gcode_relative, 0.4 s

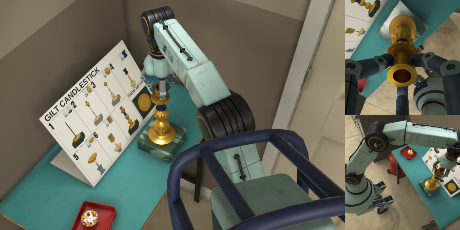R 427 -300 272, 0 1 -100, -99 -13 0, 29, tips 0 -23 146, 19 11 146, -19 11 146. Base. Camera 1 430 1144, 30 -57 -76, -89 -47 0

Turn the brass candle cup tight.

G91 G1 X0.0 Y0.0 Z0.0 A-0.3 B0.3 C-23.7 S16.0
M100 (thumb) 0.0 -14.9 6.3
M100 (index) 19.2 11.0 10.1
M100 (middle) -17.5 12.6 9.2
